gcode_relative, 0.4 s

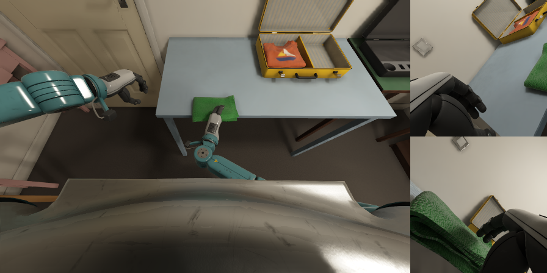R 470 -51 2, 68 -25 -69, 65 -24 72, 84, tips 15 -3 124, 21 96 126, 4 96 125. L 451 228 178, 24 -10 -97, -89 38 -26, 28, tips 15 -25 124, 21 -68 125, 4 -69 125. Base. Head 1 66. Camera 130 1 554, 41 0 -91, 1 -100 0

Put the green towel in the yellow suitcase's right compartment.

T1 G91 G1 X20.7 Y-0.1 Z-0.1 A0.0 B0.0 C0.0 S83.7
T2 G91 G1 X0.0 Y0.0 Z0.0 A0.0 B0.0 C0.0 S28.2
